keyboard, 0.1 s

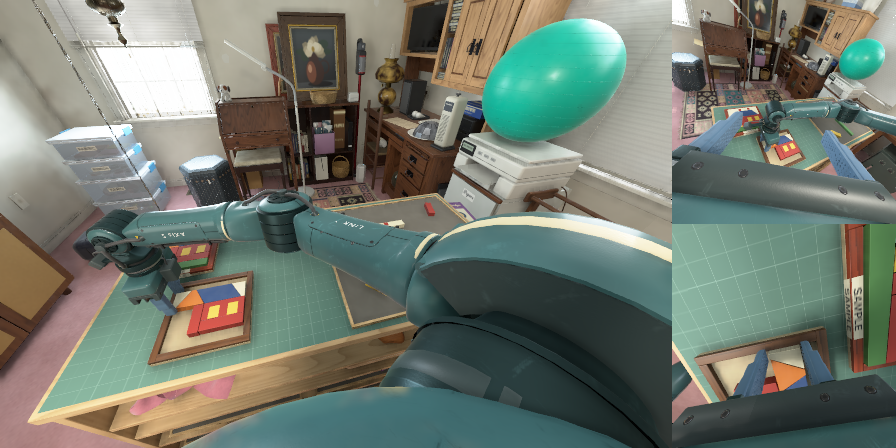R -376 463 294, 0 100 0, -23 0 97, 46. L -438 110 103, 33 33 88, 94 -8 -33, 110. Base. Head -43 39. Camera 1356, 0 63 78, 100 0 0

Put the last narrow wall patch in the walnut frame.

R> d8 r13 w5 e1
